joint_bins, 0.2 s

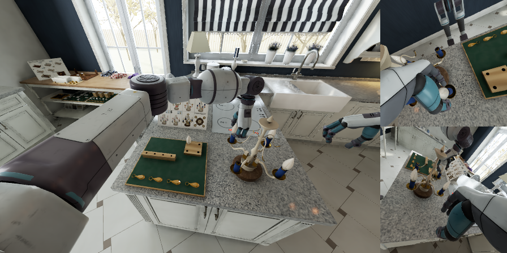R joints 78 70 -62 74 114 -80 -67, 665 -556 278, 0 -1 -100, 38 93 -1, 46, tips 21 25 153, 30 91 154, 6 92 154. L joints 98 8 -93 68 102 -89 -100, 720 -111 226, 39 14 -91, 86 30 42, 43, tips 22 -26 153, 30 -90 154, 6 -89 154. Torso joints 556. Base. Head 13 40. Camera 128 19 697, 75 17 -64, 22 -98 0

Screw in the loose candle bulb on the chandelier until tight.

128 128 128 128 128 128 128 99 128 128 128 128 128 128 128 128 128 129 130 126 128 127 146 209 92 128 128 128 128 128 128 128 128 128 128 128 128 128 128 128
